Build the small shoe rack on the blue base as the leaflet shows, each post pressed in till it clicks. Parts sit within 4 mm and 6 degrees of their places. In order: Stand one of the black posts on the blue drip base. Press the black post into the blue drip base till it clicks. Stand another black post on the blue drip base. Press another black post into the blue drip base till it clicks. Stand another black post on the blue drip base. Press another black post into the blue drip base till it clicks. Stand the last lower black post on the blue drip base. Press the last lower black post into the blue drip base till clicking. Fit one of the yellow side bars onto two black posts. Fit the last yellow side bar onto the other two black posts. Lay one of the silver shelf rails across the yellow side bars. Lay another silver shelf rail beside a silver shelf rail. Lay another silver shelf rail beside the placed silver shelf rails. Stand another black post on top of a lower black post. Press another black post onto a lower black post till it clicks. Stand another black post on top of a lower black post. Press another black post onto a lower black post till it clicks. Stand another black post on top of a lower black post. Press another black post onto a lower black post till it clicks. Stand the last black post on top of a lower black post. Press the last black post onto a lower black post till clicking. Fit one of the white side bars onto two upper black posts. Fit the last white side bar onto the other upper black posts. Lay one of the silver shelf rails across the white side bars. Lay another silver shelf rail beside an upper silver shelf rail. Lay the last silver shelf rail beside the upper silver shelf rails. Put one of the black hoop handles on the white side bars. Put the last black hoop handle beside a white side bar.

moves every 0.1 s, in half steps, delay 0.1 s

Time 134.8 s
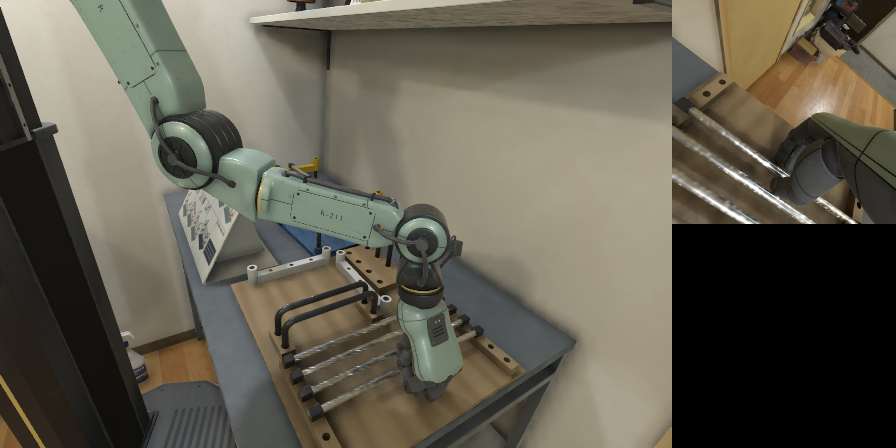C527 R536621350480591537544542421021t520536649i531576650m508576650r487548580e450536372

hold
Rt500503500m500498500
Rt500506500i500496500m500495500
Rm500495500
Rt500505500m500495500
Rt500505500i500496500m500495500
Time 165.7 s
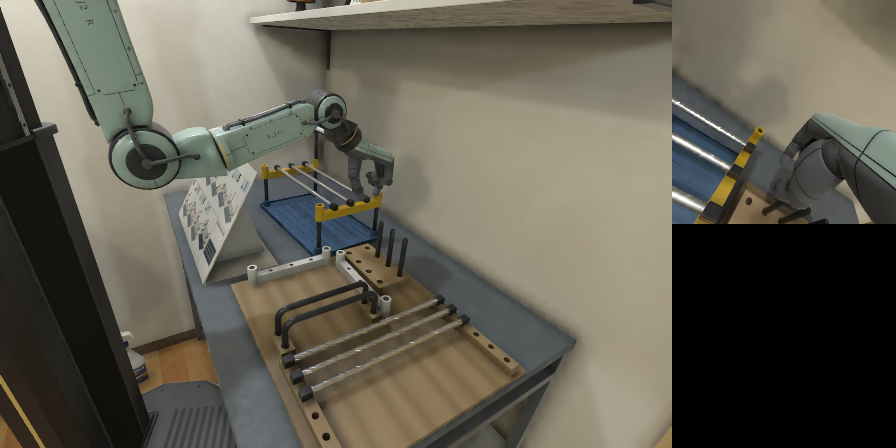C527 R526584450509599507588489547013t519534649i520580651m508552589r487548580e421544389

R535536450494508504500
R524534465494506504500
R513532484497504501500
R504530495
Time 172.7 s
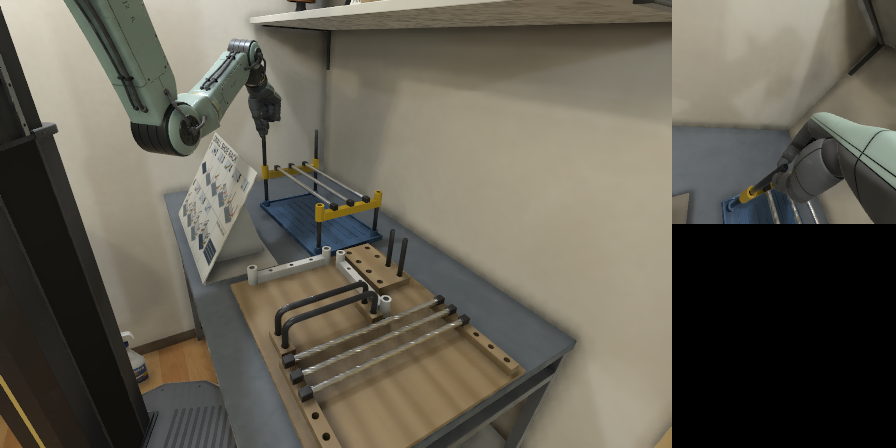C527 R445564527501600506524494597000t520543648i522569650m508554576r487552567e420539416

R499510497
R501510498502500501500
R501510498
R499510497503500499500
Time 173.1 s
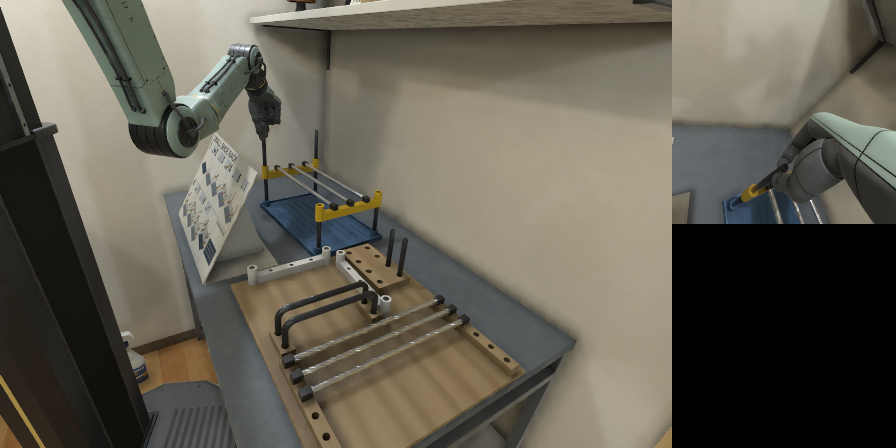C527 R445566526501600507524493597000t520543648i522569650m508554576r487552567e419540414

R500510496503500499500
hold
R500502500502500501500
hold
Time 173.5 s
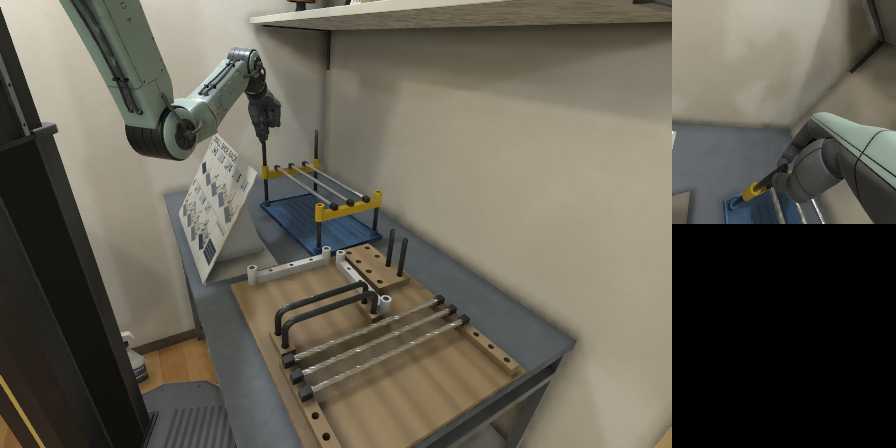C527 R445568526501600508524492597000t520543648i522569650m508554576r487552567e419540412

hold
hold
Rt502506498i501494498
Rt499500500i500499500
Rt500499500i500501500
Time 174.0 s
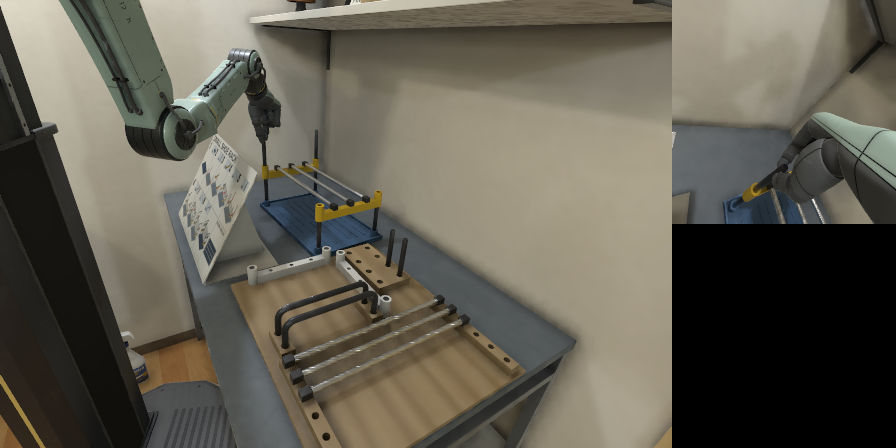C527 R445568526501600508524492597001t520542648i522569650m508554576r487552567e419540412

hold
Rt501500500i500501500
Rt501499500i500501500
Rt500495500i499505500m500500501r500500501
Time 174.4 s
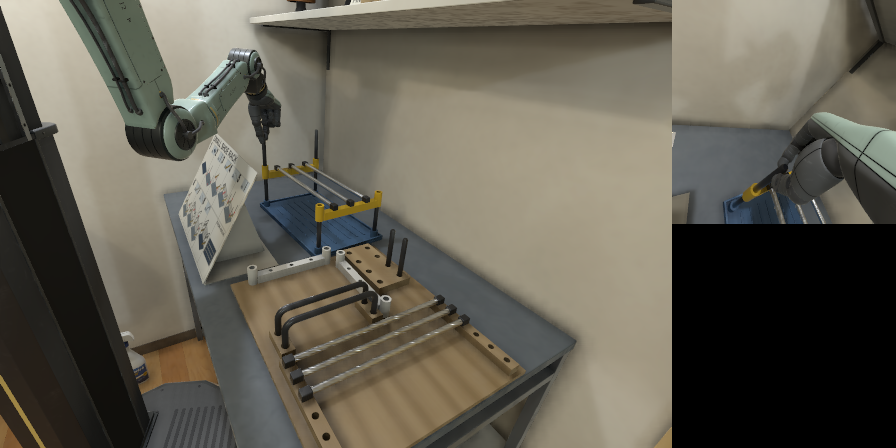C527 R445568526501600508524492597003t520540648i522571650m508554576r487552567e419540412

Rt500493500i499508500m500501504r500498505
Ri499507500m500498508r500499506
Rm500498509r500499506
Rm500499507r500499506
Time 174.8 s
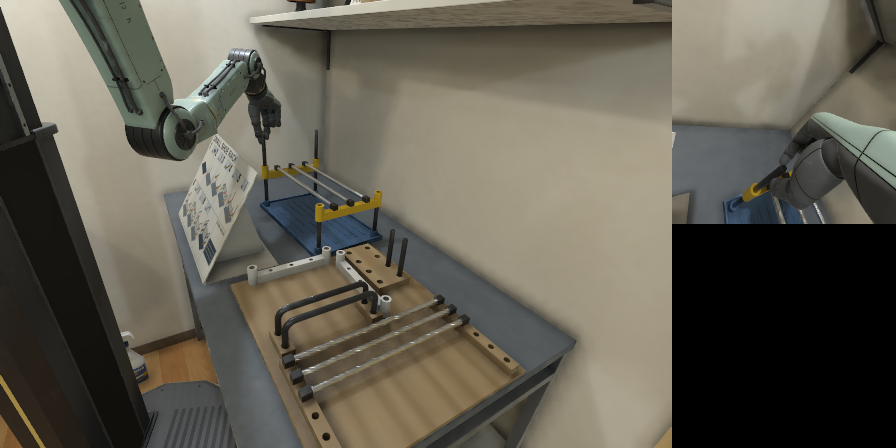C527 R445568526501600508524492597013t520534648i521578650m508553582r487551572e419540412

Rm499501504r500498505
R501492498m499500503r500498505
R501480498
R499472497m500500502
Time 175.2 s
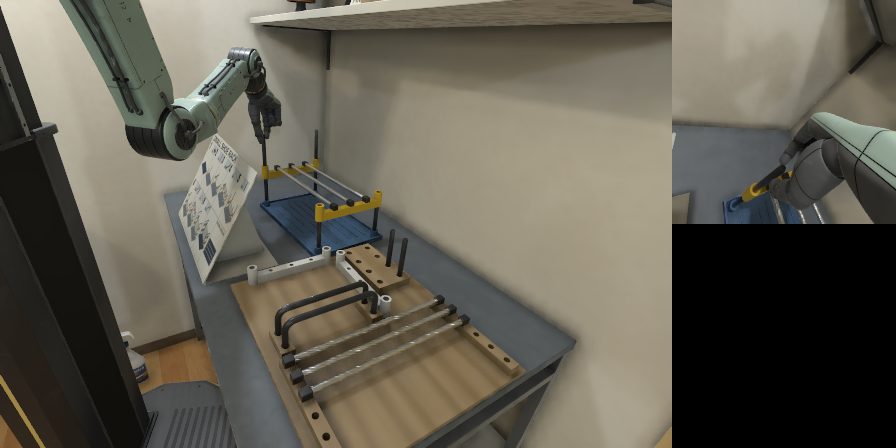C527 R445566526501600508524492597013t520533648i521579650m508553588r487549579e419540412

R497472492m500500502
R496476483
R495486476
R495496476
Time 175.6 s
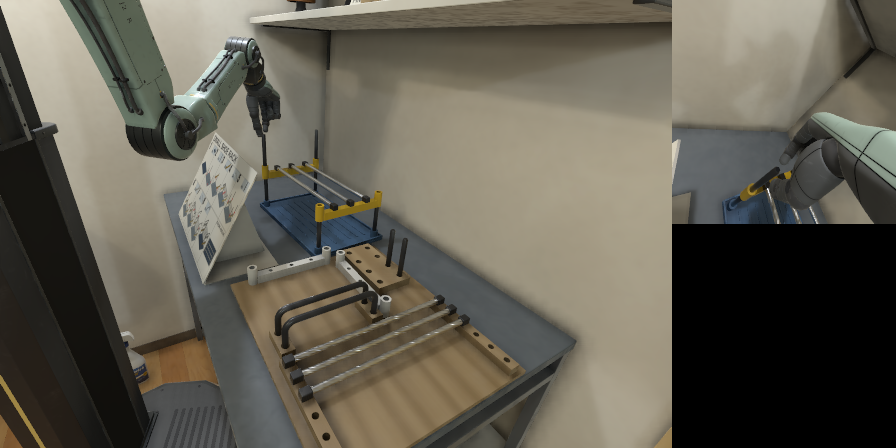C527 R444561523501600508524491597013t520533648i521579650m508552590r487548580e419540412

R496504483
R498508490
R499510497
R500512500
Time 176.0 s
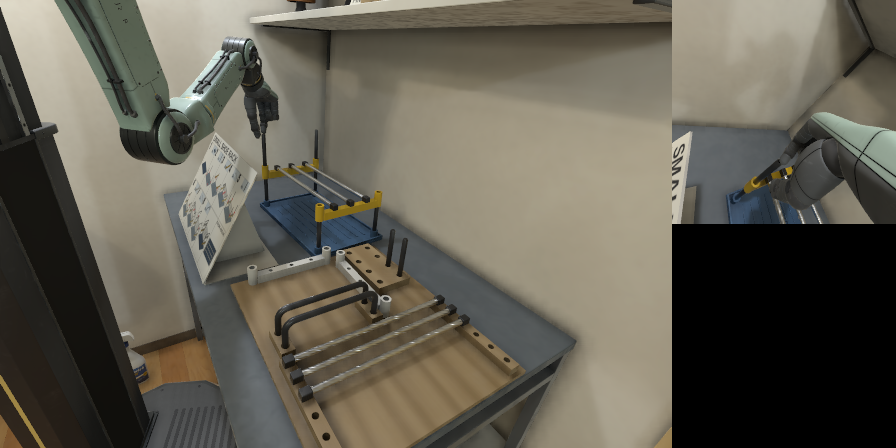C527 R444562520501600509524491597013t520533648i521579650m508552590r487548580e418541409

R501516498
R499520497
R499526497
R499530497
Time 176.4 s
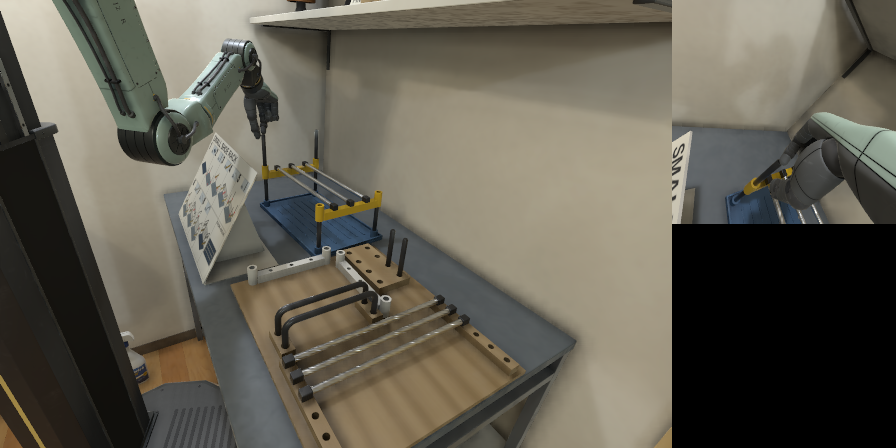C527 R444562520501599510524490597013t520533648i521578649m508552590r487548580e418541408

R500534496i499501501
R500534496
hold
R502536496
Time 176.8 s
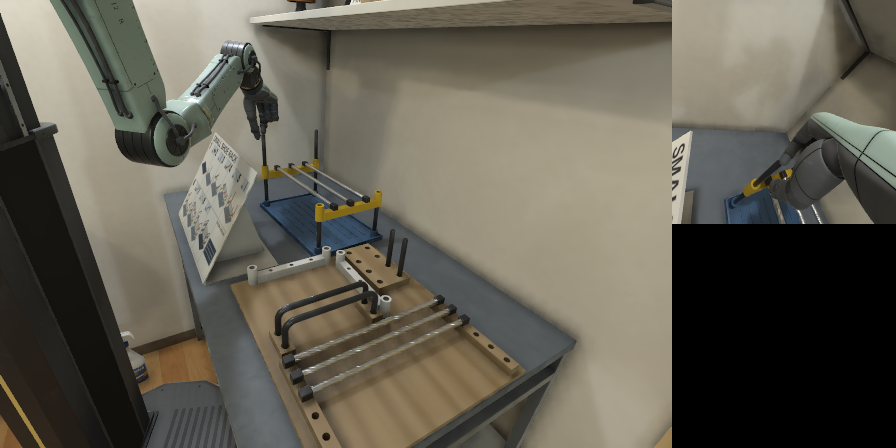C527 R444562520502599512524488596013t520533648i520578649m508552590r487548580e418542407

Ri499501501
Ri499502502
R499526497
R501510498
R505492498491502500500
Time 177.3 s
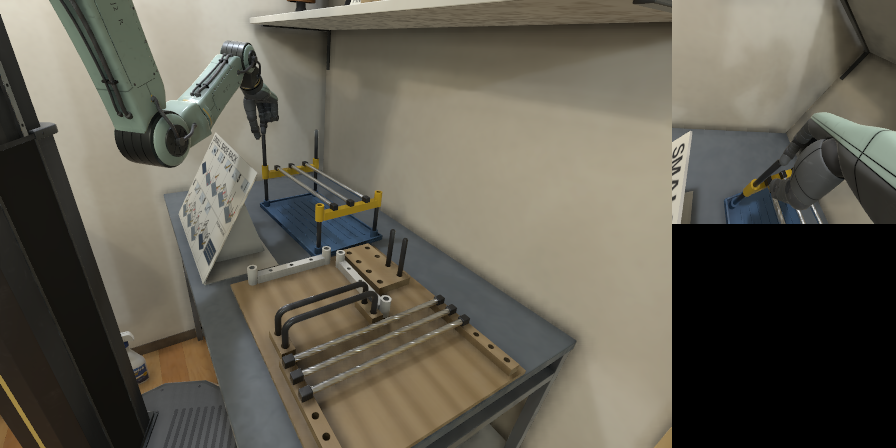C527 R443562520502599512524488596013t520533648i520578651m508552590r487548580e417542407

R513474495493504501500
R529470478497508503500i500500499
R550484454500514504500i500499499
R569500436500516504500
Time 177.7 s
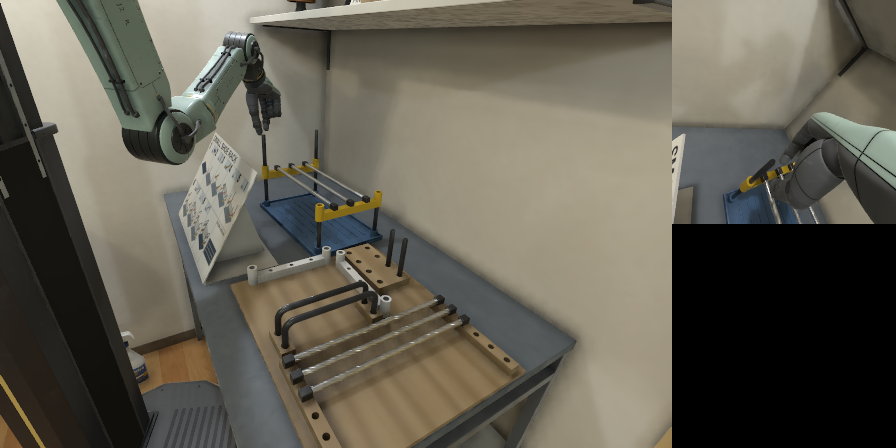C527 R447558518501600509527492596014t520533648i520580651m508552590r487548580e419541409

R578508431500518504500
R581514430500518504500
R579518430500518504500
R577518429499518502500
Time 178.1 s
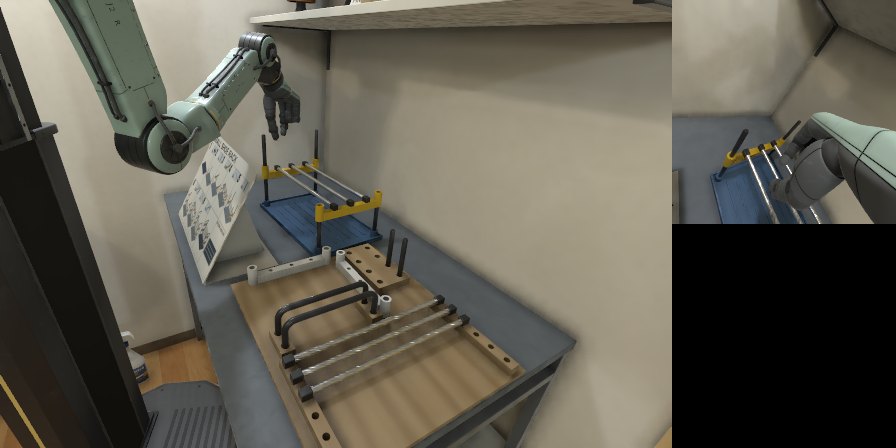C527 R463559503498600510540492591013t520533648i520579651m508553590r487548580e420543400

R577518429499518502500
R578518427499518502500
R577520429497518501500
R575520428498518499500
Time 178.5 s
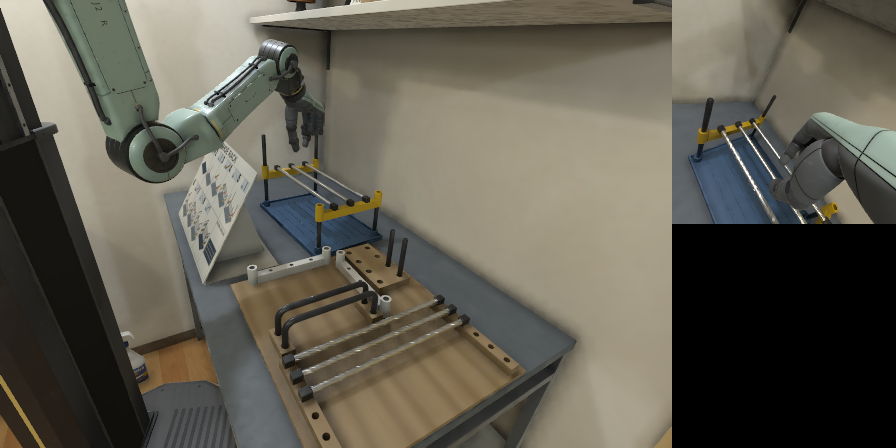C527 R480563487496599511552493585013t520533648i520579651m508553590r487548580e419544394

R573520427498520499500
R572520425497522501500
R571520422498524499500
R570524424496526498500
